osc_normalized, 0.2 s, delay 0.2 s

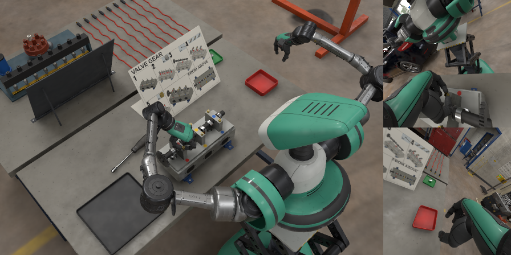R 472 -400 251, -1 0 -100, 97 -26 -1, 22, tips 15 21 124, 16 72 125, 6 44 74, -10 40 66, -21 39 60. L 423 188 155, 1 -1 -100, 76 65 0, 1, tips 18 -35 107, 19 -57 108, 6 -43 74, -10 -40 66, -22 -39 59. Base. Camera -257 697 1404, 47 -38 -80, -65 -76 -2

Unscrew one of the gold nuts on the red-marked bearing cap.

[0.000, 0.000, 0.000, 0.000, 0.000, 0.000, 0.54, 0.000, 0.000, 0.000, 0.000, 0.000, 0.000, 0.000, 0.000, 0.000, 0.000, 0.000, 0.000, 0.000, 0.000, 0.000, -0.002, 0.003, 0.001, -0.005, 0.006, -0.007, 1.00, 0.000, -0.033, -0.014, 0.006, 0.014, -0.022, 0.001, 0.003, -0.017, 0.000, 0.000, -0.019, 0.005, 0.000, -0.013, 0.000, 0.000, 0.000]
